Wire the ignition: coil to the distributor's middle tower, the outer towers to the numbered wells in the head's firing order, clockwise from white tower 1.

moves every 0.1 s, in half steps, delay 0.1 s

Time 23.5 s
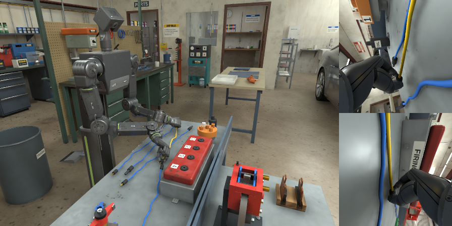C520 R488658496480564426595495471007t513525605i513552606m505537563r492533556l482533550e401616524 L513654598517564575402505518005t514474604i514450606m505462553r492464547l482465543e427616619

Rt500508497i501492497m500500499r500500499l500500499
Rt502515495i503485494m500500497r500500497l501500498
Rt502519493i503482492
Rm500500497r500500497l501500498
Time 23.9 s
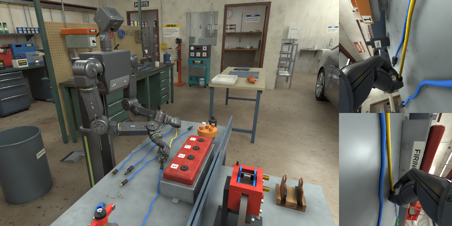C520 R488658496480564426595495471005t513526604i513551605m505537562r492533555l482533549e401616524 L513654598517564575402505518005t514474604i515450606m505462553r492464547l482465543e427616619

Rt502519493m500500497l501500498
R499494501i503483493r500500498 L497494500499500499500
R500484503501498499500m500500497r500500498l500500498 L496484496496502498500
R500466508503498494500 L495466491494504497500
R502446514505496490500m500500497r500500498l500500498 L496446487490506495500
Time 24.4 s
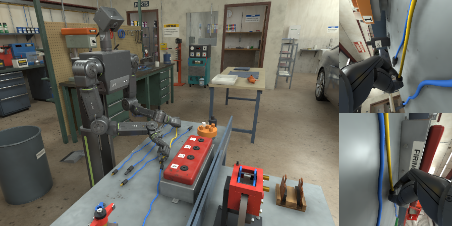C520 R488657497481564426595495471004t513527604i513550605m505537557r492533551l483533546e401616524 L513653597517564575402505518005t514474604i515450606m505462553r492464547l482465543e427616619

R507428523509494483500 L501428486483508491500
R513418529514490474500 L510420488472512485500
R521416535520486463500m500501498r500501498l500501499 L523422493464518479500
R527422535526482454500e472500485 L537430499456520473500e502496558
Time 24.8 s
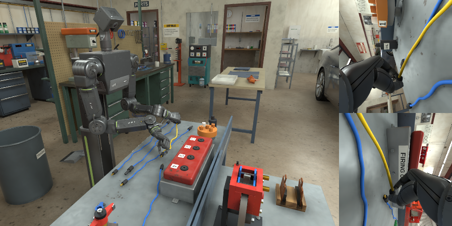C520 R489647500488569428596488473004t513527604i513550605m505537554r492533549l482533545e398616524 L513643595523569568403511522005t514474604i514450606m505462553r492464547l482465543e424616621

R531430537529480449500e475500458 L544438503450522469500e520492587
R534434537531478445500e482498433 L548442505446524468500e535486606
R534436537531478445500e487494417 L548444505446524468500e532482603
R534438537534476445500e491490419 L546444506446526468500
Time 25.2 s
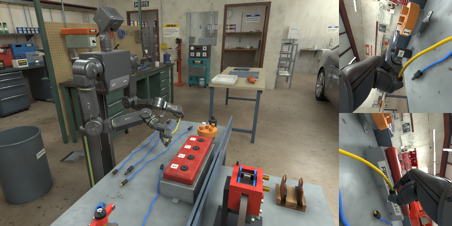C520 R495635506515579440592466480005t513527604i513550605m505538553r492534548l482534544e394616520 L521633594542579545410533527005t514474604i515450606m505462553r492464547l482465543e427615633

R531440537534476445500e490492439 L545444505445524469500
R532440535534476445500e488494463 L546446506443524468500
R535440538533478448500e494498484 L549446506443524471500
R543442542538478452500 L553448508443522473500
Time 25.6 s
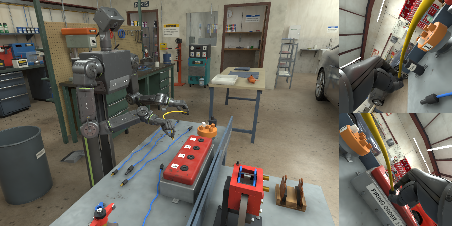C520 R502625513547578459580443483005t513527604i513550605m505538553r492534548l482534544e392615509 L529624594560579513421556525005t514474604i515450606m505462553r492464547l482465543e430612646

R557448548544484465500e537498499 L561452504445518488500
R574460557552488485500e581490482 L565462500449512512500
R588472563556492505500e614482477 L570470496455508533500
R596478567559494520500e634470478 L572478493460506548500
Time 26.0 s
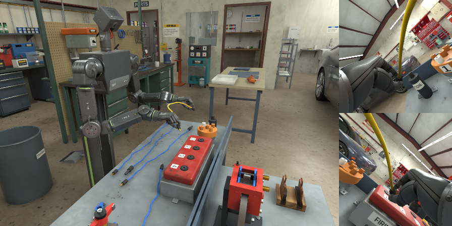C520 R512617521566573482569432475005t513527604i513550605m505538553r492534548l482534544e397615508 L539617593566573482428568514005t514474604i515450606m505462553r492464547l482465543e435610651

R597482568561494528500e635466496 L572482493462504554500
R595482568561494531500e631456504 L570482493464504555500
R595484568561494531500r500501499l500501499e627450511 L568482495464504555500
R595484565560494530500e621444522 L568484492465504556500
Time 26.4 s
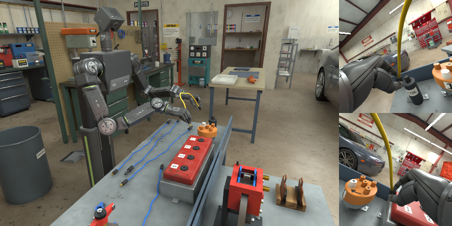C520 R526615531558581507576449459005t513527604i513550605m505538553r492534548l482534544e418610506 L549615592547581465414551503005t514474604i515450606m505462553r492464547l482465543e455603658

R594490558557494529500e610442532 L570488488465504554500
R591494547551496526500e599436523 L570492482468502548500
R583500532544496522500t503519493r499501500e590432507 L566496477473502541500
R574504516535498517500e579430495 L561500472479502533500
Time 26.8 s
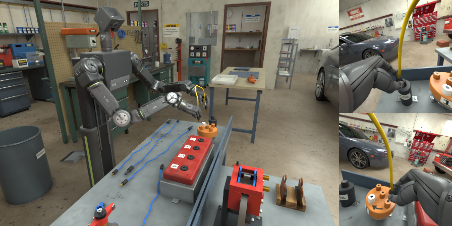C520 R543613544542582538584481449005t513527604i513550605m505538553r492535547l482535543e437601510 L562613590517582446402519497005t514474604i515450606m505462553r492464547l482465543e472594658

R559506503526498514500e564438493 L549504471485502525500
R544506498519498509500e548450494 L535504476488502516500
R526504495e531466496 L521502484492500510500
R511500498506500503500
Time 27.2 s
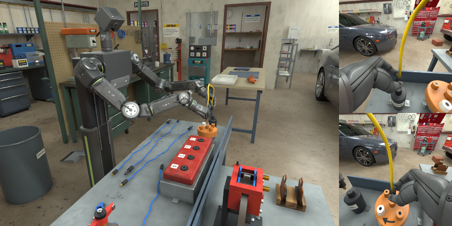C520 R554614546534578553585498448005t513527604i513550605m505538553r491536547l482535543e448591510 L571614585503578437400502497005t514474604i515450606m505462553r492464547l482465543e481591651

L502498496499500501500
hold
hold
hold
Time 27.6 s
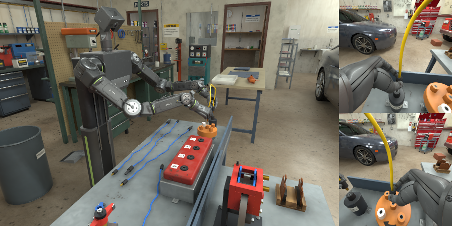C520 R556614546533577555585500448005t513527604i513550605m505538553r491536547l482535543e450589509 L572614584502577436400500498005t514474604i515450606m505462553r492464547l482465543e483591649

hold
hold
R496498498 L496496498
hold
L496498498
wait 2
R496502498 L497502500501500499500
R496508498497500500500e503494494 L497506503506500497500
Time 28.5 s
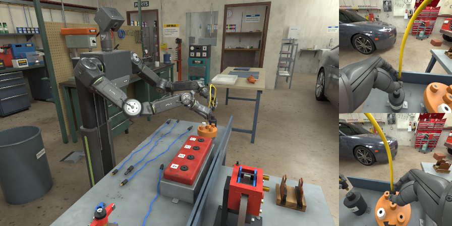C520 R556615546533577555585500448005t513527604i513550605m505538553r491536547l482535543e450589509 L572614584502577436400500498005t514474604i515450606m505462553r492464547l482465543e483591649

R496514498e506490492 L497512503507500496500
R497516497494500500500e508488490 L497514506509500495500
R496518498e506490495 L498518504
R496518498e506494497 L497518503
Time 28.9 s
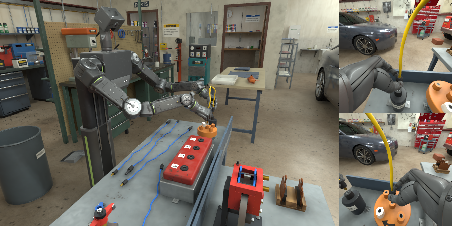C520 R556617546533578553585499448005t513527604i513550605m505538553r491536547l482535543e450588508 L572616585503579439400502498005t514474604i515450606m505462553r492464547l482465543e482591649

R497512500e504494499 L497514500
hold
hold
hold
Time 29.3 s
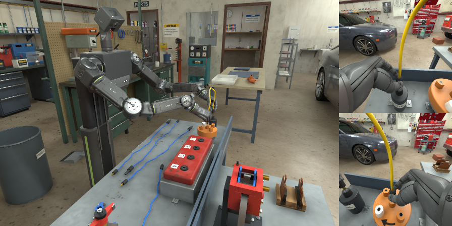C520 R556619546533578553585499448005t513527604i513550605m505538553r491536547l482535543e450587507 L572619585504580440400503498005t514474604i515450606m505462553r492464547l482465543e482592649

hold
R497502500 L497500500503500500500
R497504503499500501500e507490499 L497504500
R497508503e510488496 L497506500
R497508500e509488495 L497508500501500501500
R496510498e506492497 L497508500
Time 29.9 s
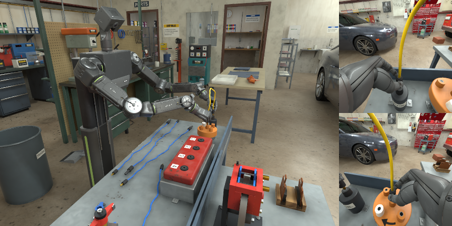C520 R556620546533579552585499448005t513527604i513550605m505538553r491536547l482535543e451586507 L572620585503580440400503498005t514474604i515450606m505462553r492464547l482465543e482592649

R497508497 L496508498
R496508498 L496508498
R496510498 L496510498
R497510500 L497512500
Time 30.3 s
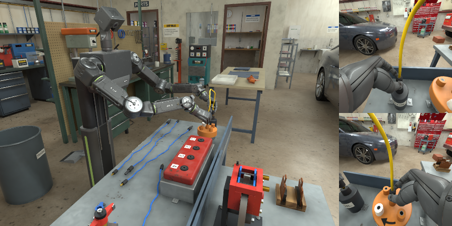C520 R556622546533579552585499448005t514527604i513550605m505538553r491536547l482535543e451586506 L572621585503580441400502498005t514474604i515450606m505462553r492464547l482465543e482592648

R497512500 L497512500
hold
L499510499t500482493i502520491
Rt500519493
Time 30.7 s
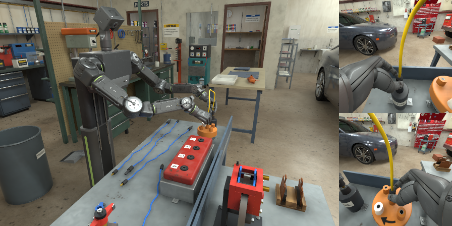C520 R556623546533579552585499448005t514527604i513550605m505538553r491536547l482535543e451586507 L572622586503580440400502498005t515474604i515450606m505462553r492464547l482465543e482592648

hold
hold
hold
hold
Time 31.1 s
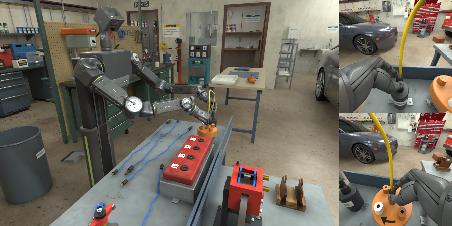C520 R556623546533579552585499448005t514527604i513550605m505538553r491536547l482535543e451586507 L572623585503580440400502498005t515474604i515451606m505462553r492464547l482465543e482592648

R499504499t500516494i502485494 L497504500t501484495i501517493
Rt500507498i501494498e506494497 Lt500493498i500507497
R499500499t500499500i501500500 Lt500501500i501500500
R497494500i500501500e508488488 Li501499500
